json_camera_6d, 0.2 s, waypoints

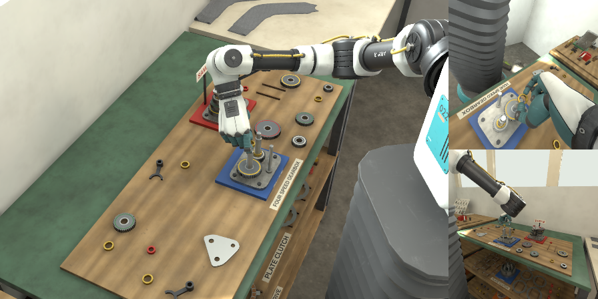R 66 -10 1346, 30 68 67, -2 70 -71, 10, tips 18 30 107, 18 65 108, 6 45 64, -10 43 57, -22 42 52. Camera 1074, 1 -71 -70
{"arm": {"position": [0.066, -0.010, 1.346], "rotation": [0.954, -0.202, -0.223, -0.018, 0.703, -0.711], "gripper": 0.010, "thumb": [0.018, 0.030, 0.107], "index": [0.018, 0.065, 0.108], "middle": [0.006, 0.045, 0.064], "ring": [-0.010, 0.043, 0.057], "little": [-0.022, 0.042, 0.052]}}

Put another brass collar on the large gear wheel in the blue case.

{"arm": {"position": [0.066, -0.010, 1.346], "rotation": [0.953, -0.202, -0.224, -0.018, 0.703, -0.711], "gripper": 0.000, "thumb": [0.019, 0.034, 0.105], "index": [0.018, 0.061, 0.107], "middle": [0.006, 0.045, 0.064], "ring": [-0.011, 0.043, 0.057], "little": [-0.022, 0.042, 0.052]}}
